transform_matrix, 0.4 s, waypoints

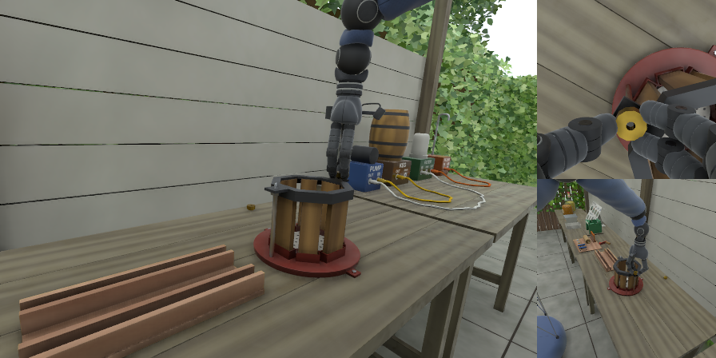R 433 -764 186, 0 0 -100, 11 99 0, 15, tips 0 -19 175, 15 21 178, -15 16 177. Base. Camera 409 -43 297, 27 -94 -20, -96 -29 6
matrix: -0.994 0.114 0.002 0.433 0.114 0.994 0.004 -0.764 -0.001 0.004 -1.000 0.186; gripper: 0.015; thumb: 0.000 -0.019 0.175; index: 0.015 0.021 0.178; middle: -0.015 0.016 0.177
base: 0.000 0.000 0.000

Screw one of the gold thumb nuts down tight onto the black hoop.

matrix: -0.622 0.783 0.001 0.431 0.783 0.622 0.002 -0.765 0.001 0.002 -1.000 0.187; gripper: 0.000; thumb: 0.000 0.006 0.163; index: 0.015 -0.001 0.169; middle: -0.015 -0.003 0.169
